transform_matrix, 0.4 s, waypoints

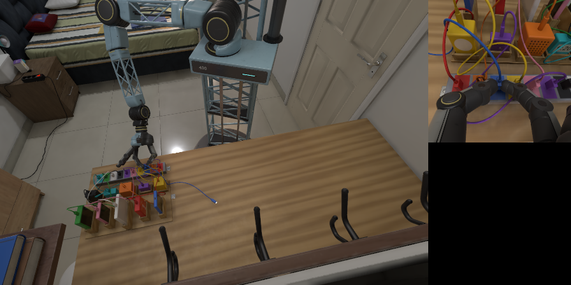R 509 -309 65, 71 28 -65, 42 -91 6, 2, tips 0 -14 175, 30 127 155, 0 11 177, -30 126 155. Camera 904 253 1016, -54 -21 -81, -31 95 -4
matrix: 0.571 0.417 0.708 0.509 0.315 -0.907 0.280 -0.309 0.759 0.063 -0.649 0.065; gripper: 0.002; thumb: 0.000 -0.014 0.175; index: 0.030 0.127 0.155; middle: 0.000 0.011 0.177; ring: -0.030 0.126 0.155

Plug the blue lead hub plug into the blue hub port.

matrix: 0.573 0.416 0.706 0.510 0.315 -0.907 0.279 -0.309 0.757 0.062 -0.651 0.057; gripper: 0.000; thumb: 0.000 0.016 0.158; middle: 0.000 -0.034 0.147
